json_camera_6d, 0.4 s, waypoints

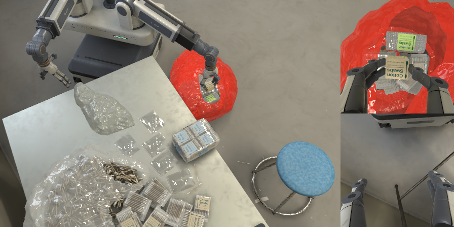R -610 -175 1481, 0 48 88, 96 24 -13, 126, tips 0 -75 146, 12 74 147, -12 74 147. L 234 -170 1670, 7 58 81, -87 43 -24, 42, tips 0 30 145, 12 -30 146, -12 -30 146. Camera 1597, 0 -48 -88
{"right": {"position": [-0.610, -0.175, 1.481], "rotation": [0.272, -0.843, 0.465, 0.962, 0.239, -0.129], "gripper": 0.126, "thumb": [0.000, -0.075, 0.146], "index": [0.012, 0.074, 0.147], "middle": [-0.012, 0.074, 0.147]}, "left": {"position": [0.234, -0.170, 1.670], "rotation": [0.493, 0.688, -0.533, -0.868, 0.435, -0.241], "gripper": 0.042, "thumb": [0.000, 0.030, 0.145], "index": [0.012, -0.030, 0.146], "middle": [-0.012, -0.030, 0.146]}}

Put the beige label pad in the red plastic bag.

{"right": {"position": [-0.610, -0.175, 1.481], "rotation": [0.272, -0.843, 0.465, 0.962, 0.239, -0.129], "gripper": 0.126, "thumb": [0.000, -0.075, 0.146], "index": [0.012, 0.074, 0.147], "middle": [-0.012, 0.074, 0.147]}, "left": {"position": [0.232, -0.154, 1.702], "rotation": [0.490, 0.688, -0.535, -0.869, 0.433, -0.239], "gripper": 0.027, "thumb": [0.000, 0.010, 0.139], "index": [0.012, -0.014, 0.142], "middle": [-0.012, -0.014, 0.142]}}
